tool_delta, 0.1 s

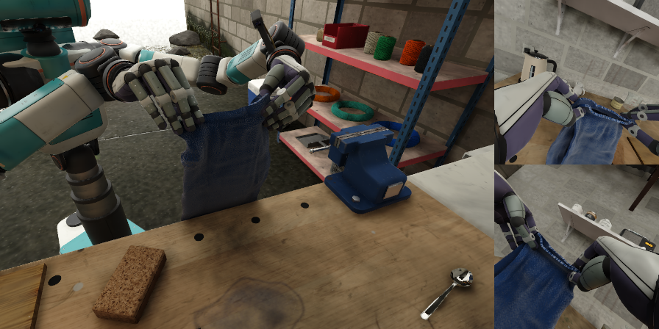R -74 163 332, 62 57 -55, 42 -82 -38, 0, tips 17 39 123, 21 55 121, 4 52 124, -12 48 120, -28 50 106. L 32 168 376, -57 46 -68, -69 17 70, 0, tips 17 -40 123, 22 -54 121, 3 -48 124, -13 -47 119, -28 -50 106. Camera 566, 1 58 82, 100 -2 0

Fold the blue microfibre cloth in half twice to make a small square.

R489513520507500500500t505539475i499476489m502487493r500500500l500500500 L499475511501500500500t505461475i497524488m503513493r500499500l500500501
